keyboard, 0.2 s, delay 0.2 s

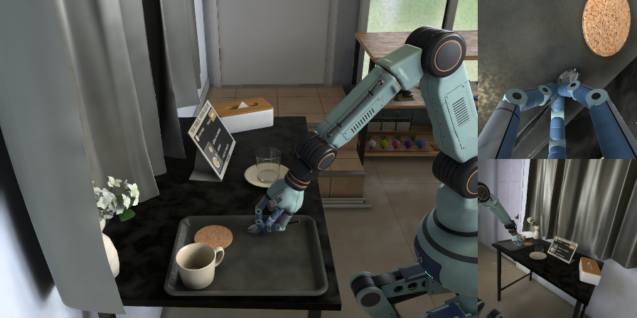R 46 702 899, -47 88 3, -39 -24 89, 1, tips 0 -7 146, 8 4 146, -8 5 146. Base. Camera 725, -2 49 87, 100 3 0

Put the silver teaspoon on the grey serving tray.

> z18 thumb 0 -11 0 index 9 6 0 middle -8 5 0
